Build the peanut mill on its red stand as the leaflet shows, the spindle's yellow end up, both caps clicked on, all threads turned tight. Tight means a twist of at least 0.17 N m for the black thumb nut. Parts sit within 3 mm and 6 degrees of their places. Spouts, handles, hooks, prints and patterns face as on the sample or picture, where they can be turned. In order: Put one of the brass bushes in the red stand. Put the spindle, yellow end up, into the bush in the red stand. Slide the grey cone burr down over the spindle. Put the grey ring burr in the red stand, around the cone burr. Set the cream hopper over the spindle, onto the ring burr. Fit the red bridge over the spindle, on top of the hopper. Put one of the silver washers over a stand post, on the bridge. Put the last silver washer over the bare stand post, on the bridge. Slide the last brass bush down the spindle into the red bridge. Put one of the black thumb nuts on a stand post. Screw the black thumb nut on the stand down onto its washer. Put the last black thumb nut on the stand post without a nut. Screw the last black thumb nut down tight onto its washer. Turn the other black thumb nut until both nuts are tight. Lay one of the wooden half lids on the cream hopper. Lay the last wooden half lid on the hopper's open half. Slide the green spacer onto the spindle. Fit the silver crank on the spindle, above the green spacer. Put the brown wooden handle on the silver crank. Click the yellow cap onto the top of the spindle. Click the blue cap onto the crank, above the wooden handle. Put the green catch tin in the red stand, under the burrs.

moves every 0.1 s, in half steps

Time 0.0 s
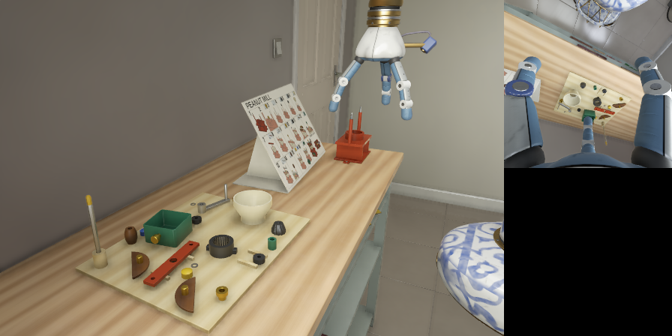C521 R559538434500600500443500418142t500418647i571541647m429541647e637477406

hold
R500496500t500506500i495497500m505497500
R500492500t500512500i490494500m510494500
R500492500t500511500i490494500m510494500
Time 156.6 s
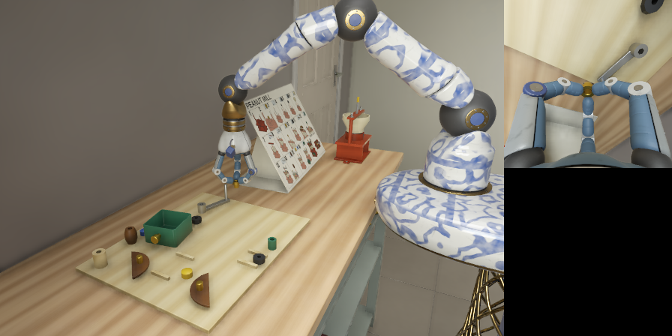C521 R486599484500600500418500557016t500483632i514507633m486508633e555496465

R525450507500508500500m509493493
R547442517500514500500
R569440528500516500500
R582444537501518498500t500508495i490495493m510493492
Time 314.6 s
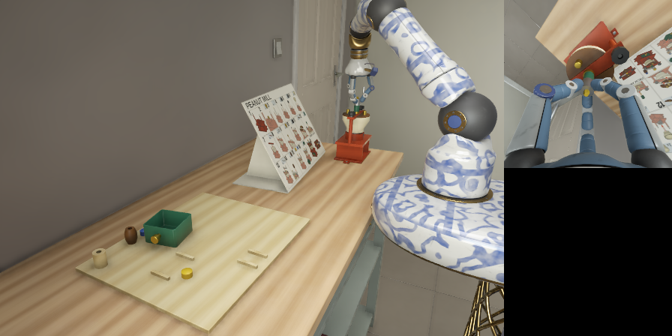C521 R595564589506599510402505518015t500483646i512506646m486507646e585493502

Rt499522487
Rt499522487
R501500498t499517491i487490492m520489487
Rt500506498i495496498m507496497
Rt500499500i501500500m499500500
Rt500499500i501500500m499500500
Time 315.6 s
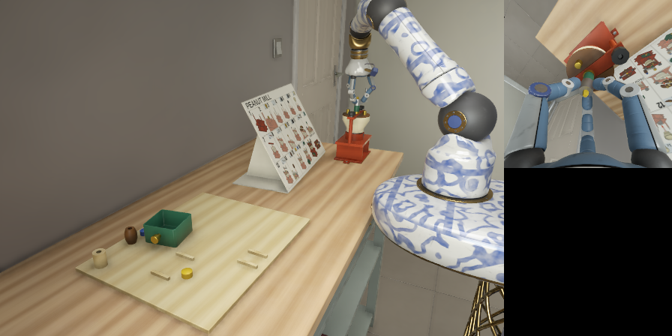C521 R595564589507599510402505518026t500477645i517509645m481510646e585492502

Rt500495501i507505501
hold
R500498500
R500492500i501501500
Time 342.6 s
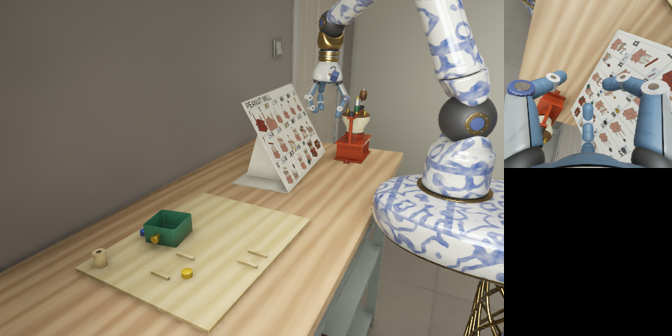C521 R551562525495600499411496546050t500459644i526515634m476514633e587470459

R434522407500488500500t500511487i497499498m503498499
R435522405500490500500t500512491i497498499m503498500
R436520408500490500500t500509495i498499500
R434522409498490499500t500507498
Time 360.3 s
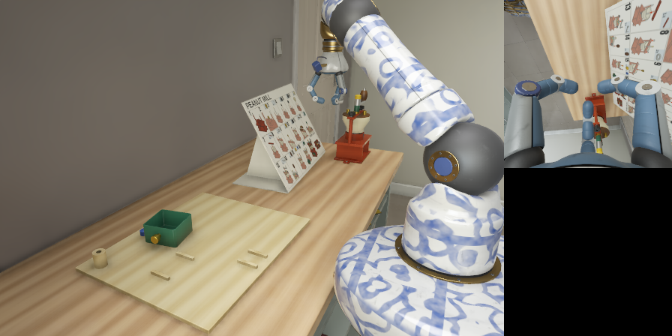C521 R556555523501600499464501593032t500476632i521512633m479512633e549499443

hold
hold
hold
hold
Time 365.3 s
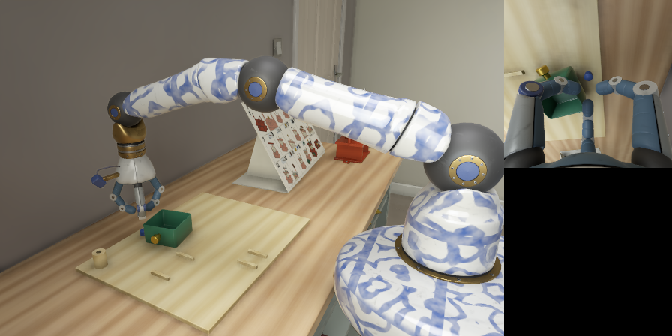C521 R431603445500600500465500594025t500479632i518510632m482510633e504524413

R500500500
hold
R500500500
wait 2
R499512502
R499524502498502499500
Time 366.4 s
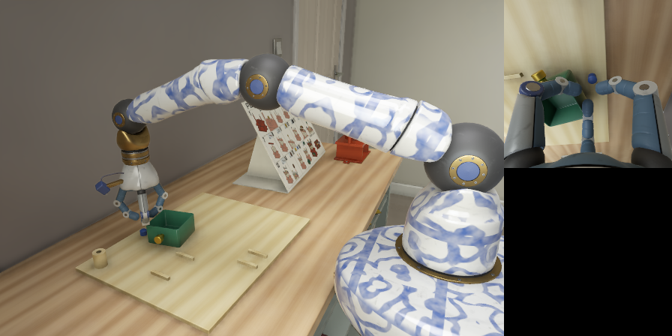C521 R433607444500600499466501594024t500481631i518510632m482510633e505522413

R517506496t500497503
R510506497
R495504502t500496503
R481502506t500496503
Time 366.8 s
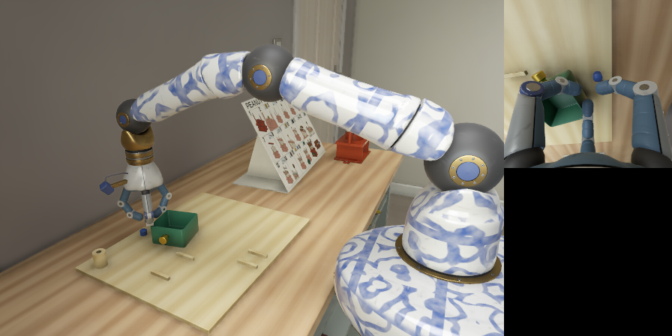C521 R435607443500600499466501594025t500480632i518510632m482510633e505520413

R478502507t500497503
R483500506t500499501
R490498505t500501499
Rt500502498
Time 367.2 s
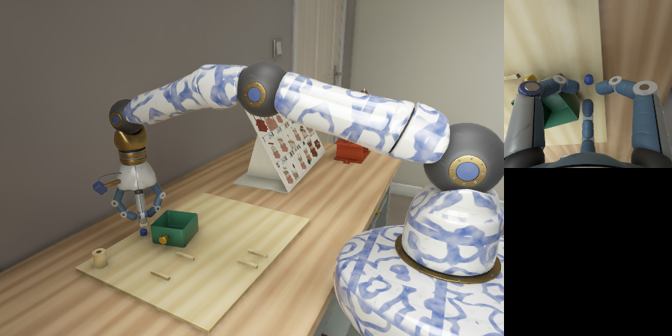C521 R431607445501600499466501594027t500477634i518510632m482510633e504526413

hold
hold
R500500500
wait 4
R500510500
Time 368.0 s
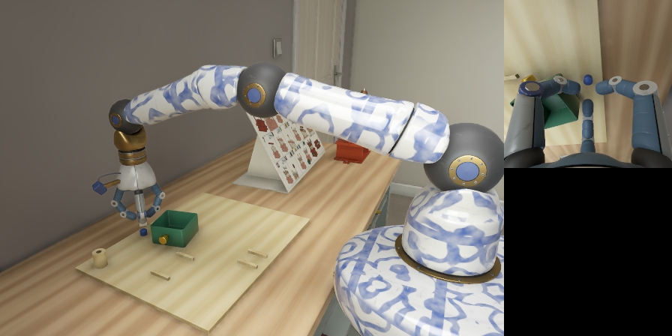C521 R431608445500600499466501594026t500479633i518510632m482510633e503526413

R502522501502500501500
R502530501
R500534500
R500528500
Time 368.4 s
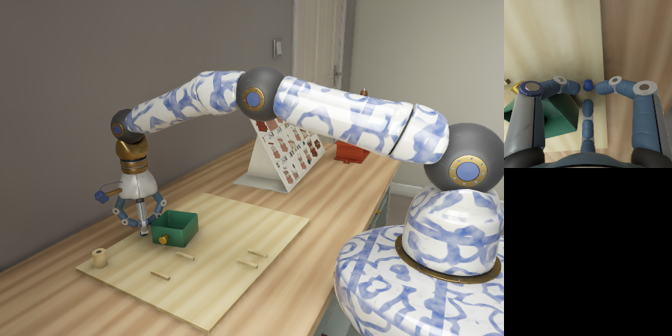C521 R431614445500600500466500594026t500479633i518510632m482510633e503529413

R500518500
hold
R500502500
Rt500503500i498499500m502499500
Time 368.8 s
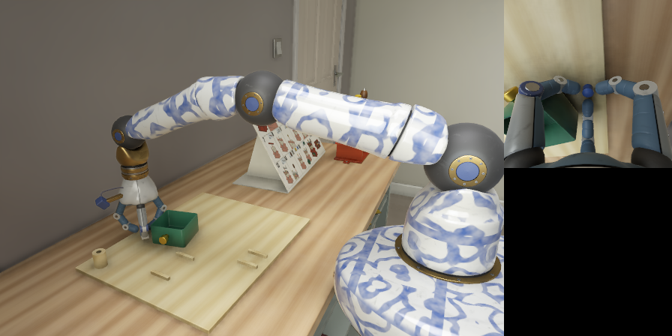C521 R431616445500600500466500594026t500479633i518510632m482510633e503530413

Rt500505500i496498500m504498500
Rm504498500
Rt500504500i496498500m504498500
Rt500504500i496498500m504497500
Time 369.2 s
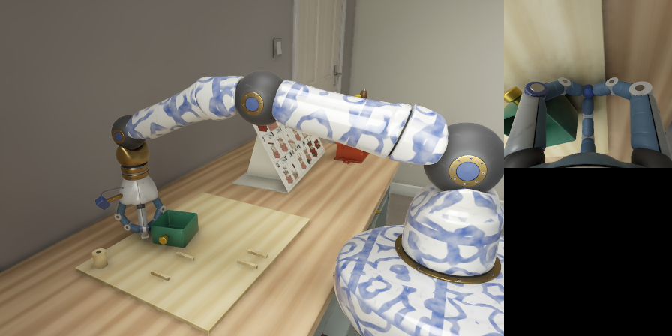C521 R431616445500600500466500594015t500485633i514508632m487508633e503530413

Rt500504500i496498500m504497500
Rt500499500i500499500m501500500
Rt500503497i495497496m505497495
Rt500507494i490494492m510494491
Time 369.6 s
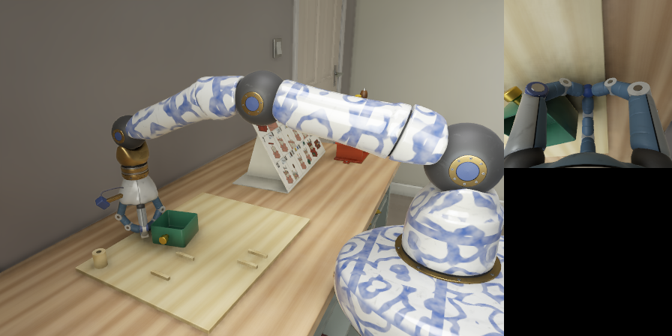C521 R431616445500600500466500594013t500485633i513507633m488507633e503530413

Rt500510493i487493490m513493490
R500498500t500507495i490494493m510495493
R500490500
R500480500m510494493
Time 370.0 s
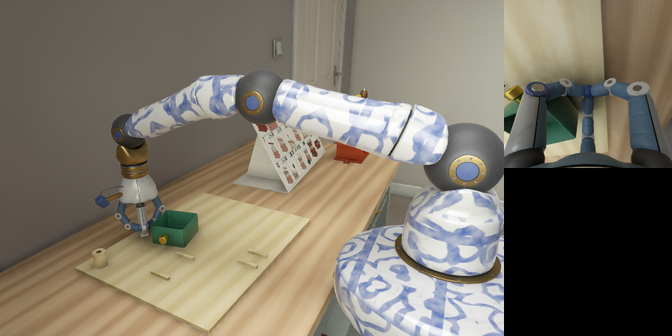C521 R431615445500600500466500594011t500486632i512507632m489507632e503529413

R501464498
R501452498
R502458501
R502470501
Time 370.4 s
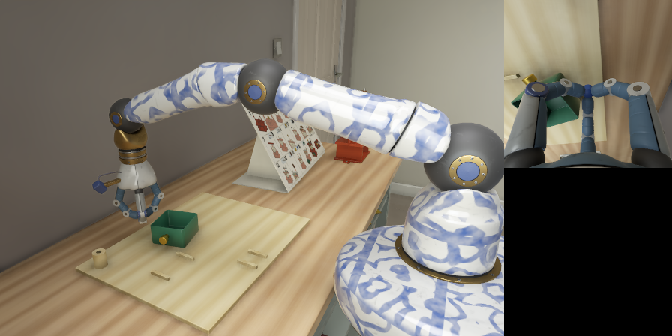C521 R431606445500600500466500594011t500486632i512507632m489506632e504525413

R500484500
hold
hold
hold
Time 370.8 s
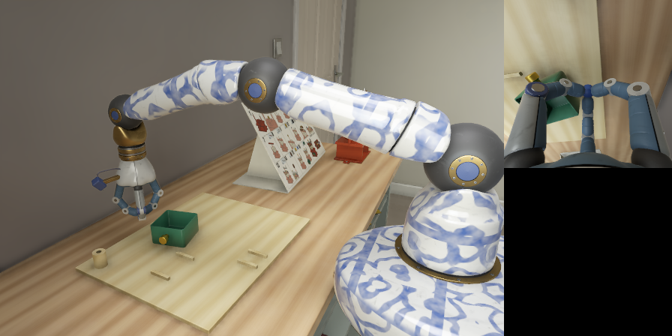C521 R431605445500600500466500594011t500486632i512507632m489506632e504524413

R505492498
R511482493
R525472486
R543468477
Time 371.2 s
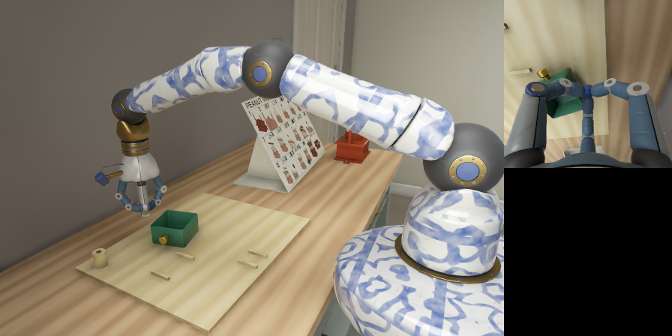C521 R434602443500600500466500594011t500486632i512507632m489506632e506517411

R561462467
R572458461
R580458457
R583460454
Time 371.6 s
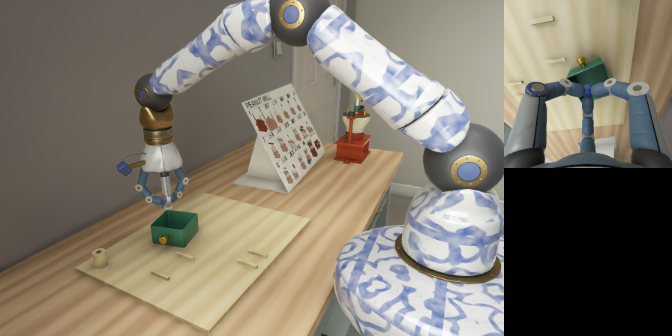C521 R451592434499600501466499594011t500486632i512507632m489506632e517496405

R584464452
R585466450
R583472454
R577478458
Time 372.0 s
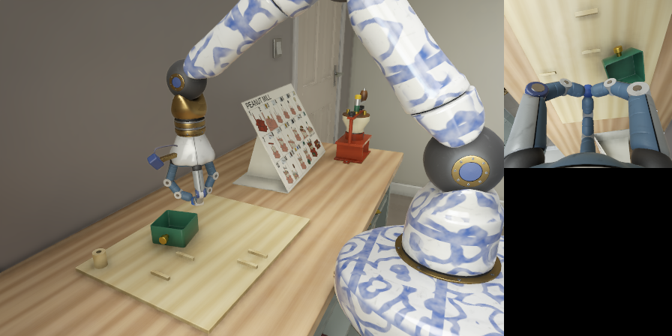C521 R469585423499600501466499594011t500486632i512507632m489506632e532480398

R563486464
R549494471
R532502482
R516506491
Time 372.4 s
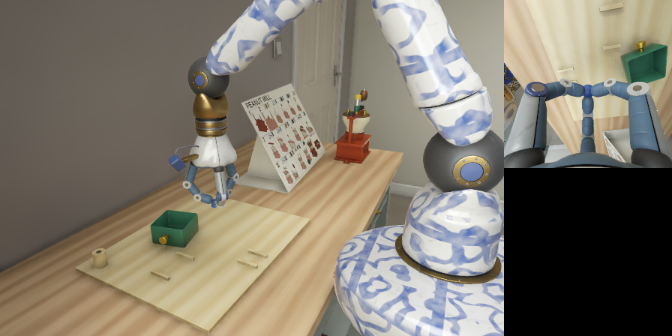C521 R478584418500600501466499594011t500486632i512507632m489506632e541474394

R506504496
hold
R500500500
hold
hold
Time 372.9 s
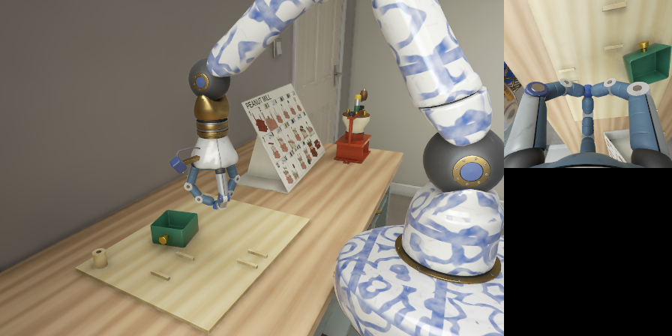C521 R479585418500600500466500594011t500486632i512507632m489506632e541474394

hold
B500498500
B500493500
B500485500
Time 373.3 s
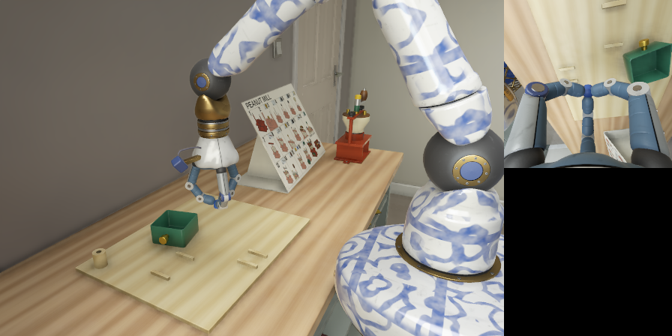C521 R480585419500600500466500594011t500486632i512507632m489506632e542474395

B500477500
B500470500
B500464500
B500457500
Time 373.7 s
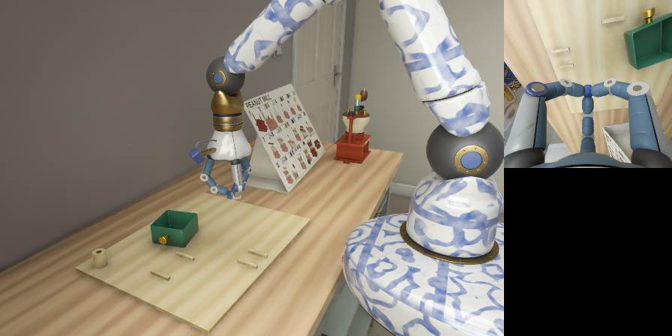C521 R487585432500600500466500594011t500486632i512507632m489506632e548474406

B499453500
B499448500
B500446500
B500443500
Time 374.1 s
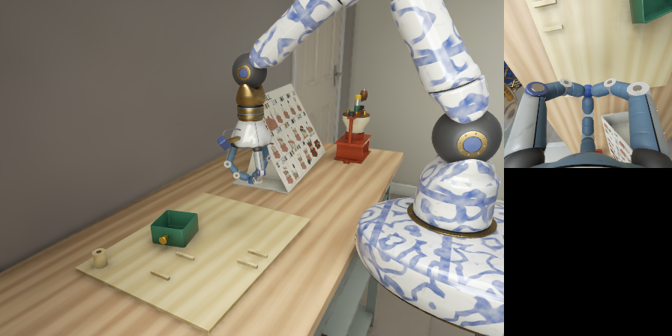C521 R498585452500600500466500594011t500486632i512507632m489506632e559474425

B500441500
B500442499
B500442499
B499444500
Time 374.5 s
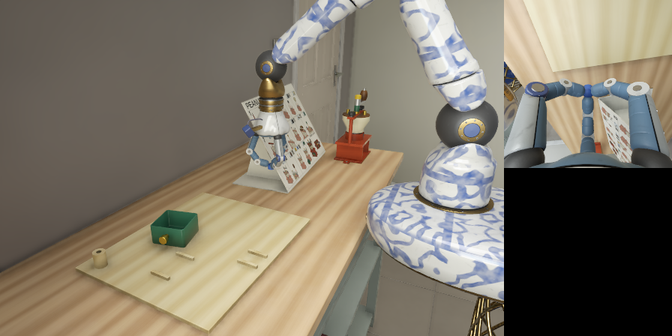C521 R511585475500600500466500594011t500486632i512507632m489506632e572474448

B499448500
B500452500
B500457500
B500463500
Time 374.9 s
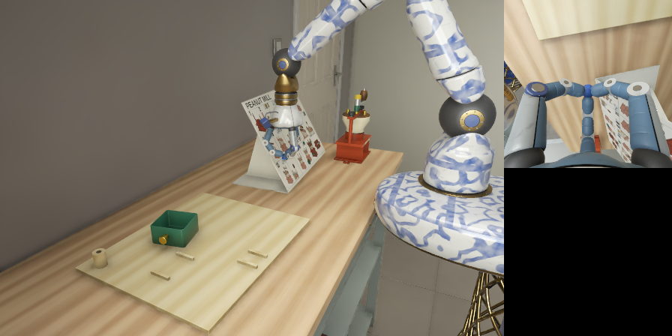C521 R521585493500600500466500594011t500486632i512507632m489506632e583474467

B500470500
B500476500
B500483500
B500491500
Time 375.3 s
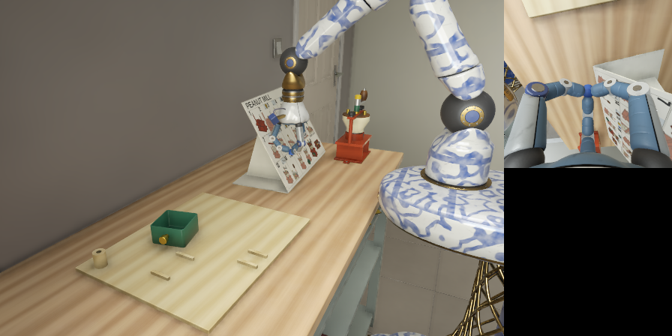C521 R526585501500600500466500594011t500486632i512507632m489506632e588474476

hold
hold
R501490503
R507478509500502500500
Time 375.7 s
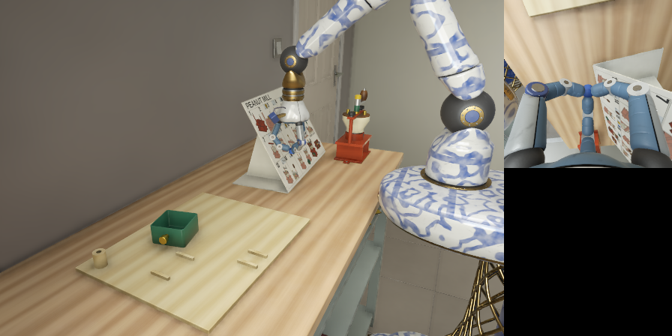C521 R526583501500600500466500594011t500486632i512507632m489506632e589474477

R519466524500504500500t500508495i490494493m509493493
R531458542500504500500
R544452559497506501500
R556452574497508501500
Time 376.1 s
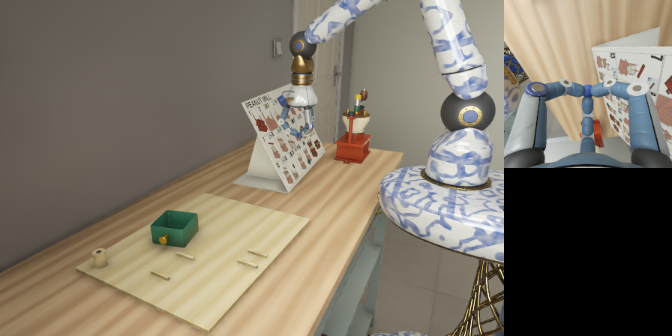C521 R534574511499600499470500595011t500486632i512507631m488506632e596471477

R561456578498508499500
R561458582500508500500
R559462582500508500500
R561464582498508499500
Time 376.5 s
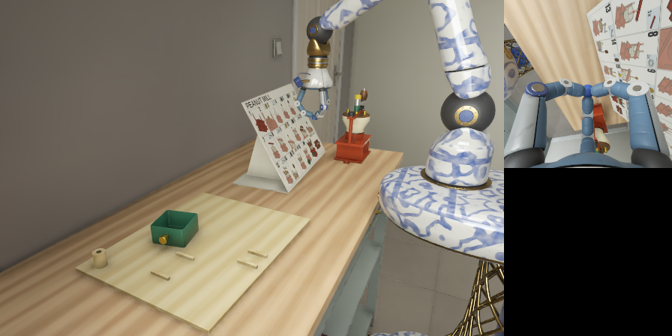C521 R548565530498600499476501597011t500486632i512507631m488506632e603469479

R562464585498508499500
R562466585500506500500
R562470585500506500500
R564472586500508500500
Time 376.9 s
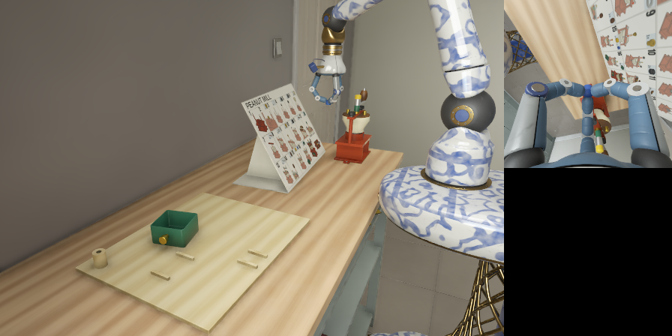C521 R562558548498600497481502598011t500486632i512507631m488506632e606469484

R564472586498508499500
R563474583498508499500
R564476586500508500500
R563476588500508500500
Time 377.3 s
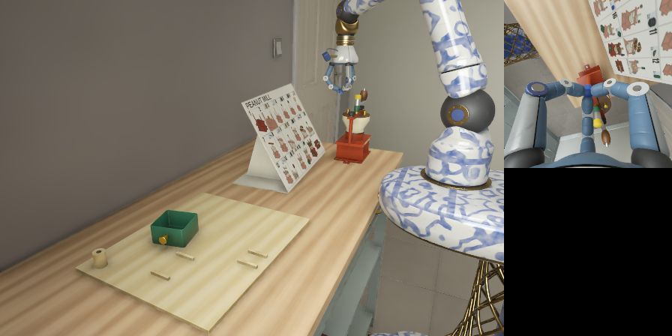C521 R576552567497600496486503599011t500486632i512507631m488506632e606472493

R563478588500508500500
R563480588500508500500
R565482588500508500500
R565484588500508500500
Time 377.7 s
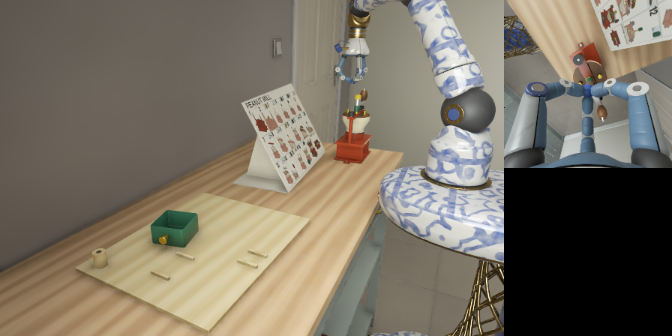C521 R590547587497600495493505600011t500486632i512507631m488506632e606479507

R563490588500508500500
R560494584500506500500
R555502576500506500500
R546510564500506500500
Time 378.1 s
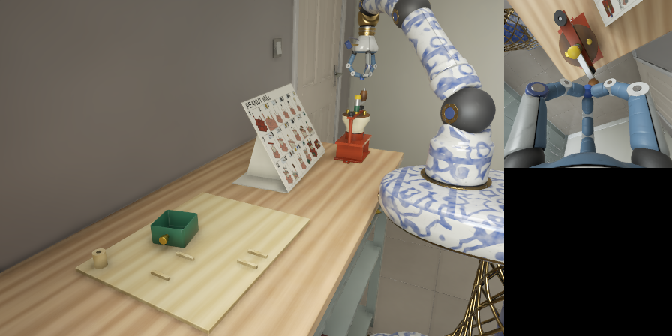C521 R604547604496600494498506600011t500486632i512507631m488506632e610492525

R531522543
R518532526500502500500
R507530511
R501524503
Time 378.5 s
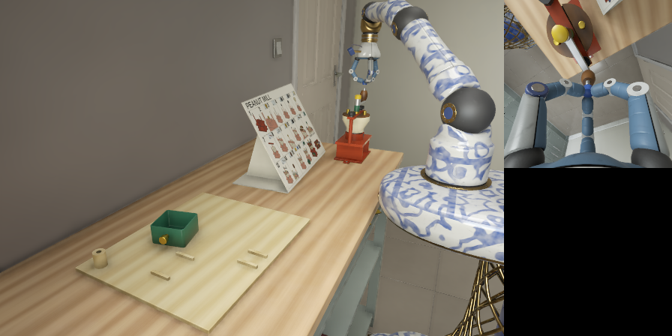C521 R607553609496600494499506600011t500486632i512507631m488506632e613500532

R498510499
hold
R500500500
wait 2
R499502497501502498500i491493493
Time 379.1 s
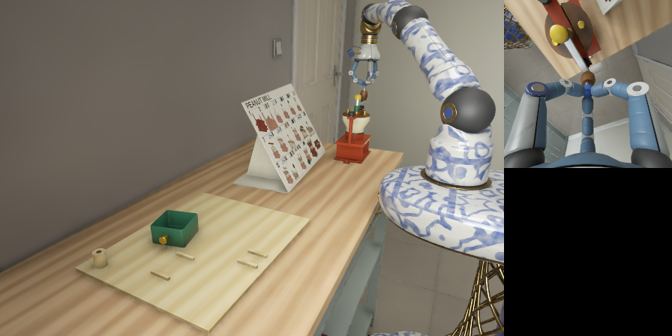C521 R607554609496600494499506600011t500486632i512507631m488506632e612499531

R499506497499504497500
R500506500
R504506501
R506506502
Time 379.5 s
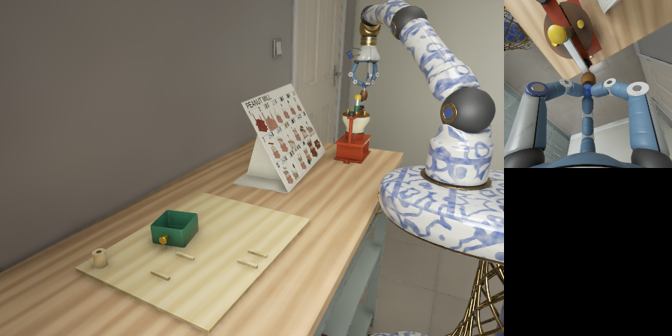C521 R607556609497600494501506600011t500486632i512507631m488506632e612500531

R504504501
R502504501
R498504499
hold
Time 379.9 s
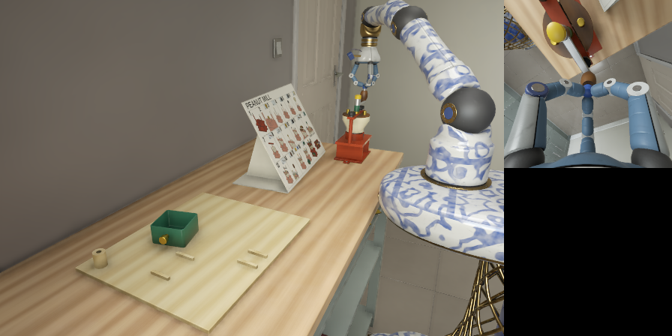C521 R608557609497600494501506600011t500486632i512507631m488506632e612500531

hold
hold
R500508500499500497500
R500518500500500496500
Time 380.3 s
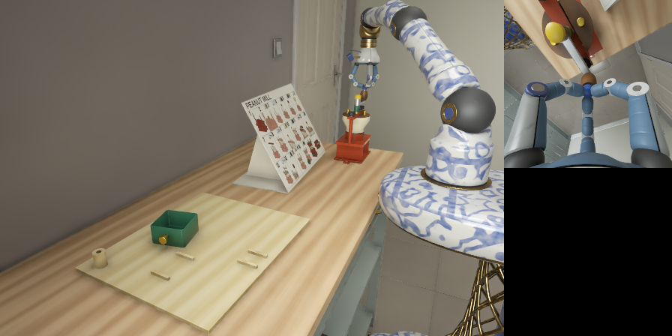C521 R608558609498600493501507600011t500486632i512507631m488506632e612500532

R500520500
R499522497i491492493m510493493
R498528499498500499500t500509495i490492493m511492492
R496532500i488492492m514493491
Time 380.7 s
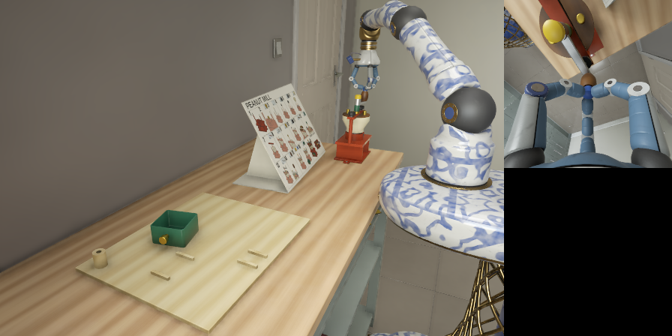C521 R608559609499600494501506600012t500486630i512507630m487506631e611500531

R496534499
R496536500t500509495i487492492m515492490
hold
Rt500510496i486491491m516491490
hold
Rt500511496i485490491m517490489
R496530500i484490490m518490488
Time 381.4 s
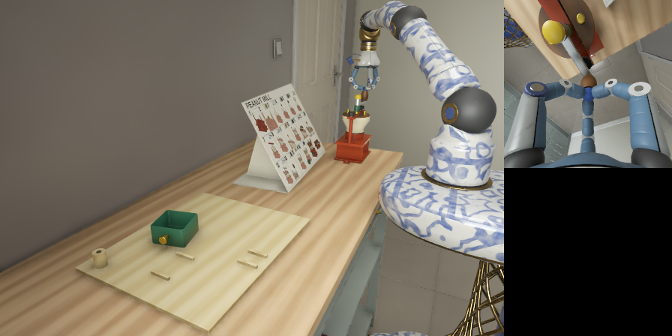C521 R608560609499600494501506600012t500487629i512508629m487507630e611500531

R497518501
R498504499t500512495i483489489m519489487
R496500499t500513493i482489487
R493498497i482488485m520488484
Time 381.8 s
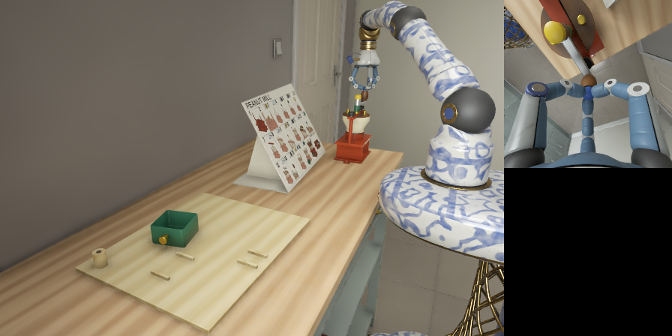C521 R608559609499600493501507600012t500487631i512508631m487507632e611500531

R491498497t500514490i481488484m521488482
R490498498
Ri480488483m522488481
R496500499t500511492i484490487m517490486
Rt500504497i494496496m507496496
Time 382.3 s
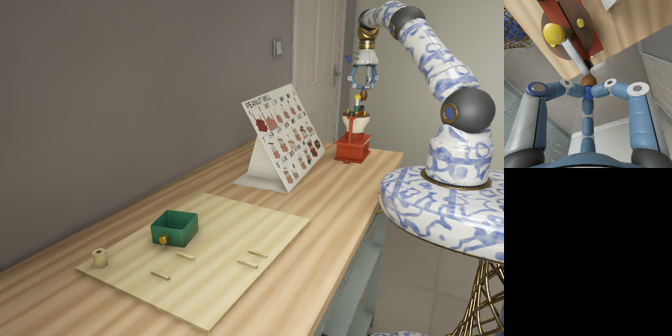C521 R607559609500600493501507600011t500487631i512508631m487507632e611500531

Rt500499500i500500501m500500501
Ri501501500m499501500
Rt500498500i502501500m499501500
Rt500497500i502501500m499501500
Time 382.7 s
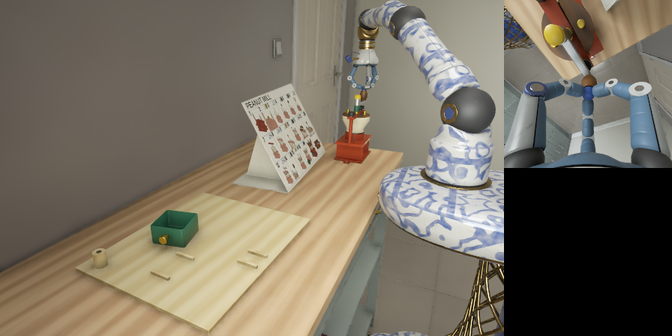C521 R607559608499600493501507600016t500485631i513509631m485508632e611500531

Rt500494500i505502500m496502500
Rt500495501i505502501m495503500
Rt500496501
Rm498501500
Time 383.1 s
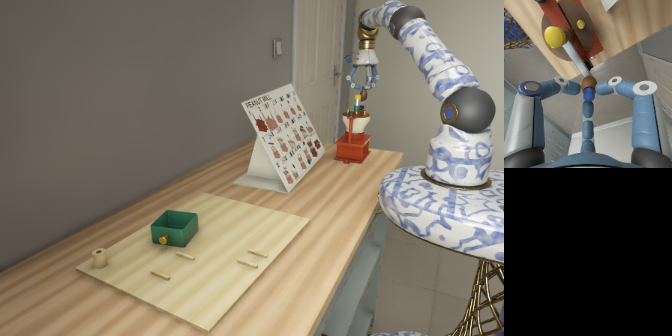C521 R606559608499600493501507600026t500479632i518511632m481511632e610500531

R500498500
R500488500
R503478499
R511470493
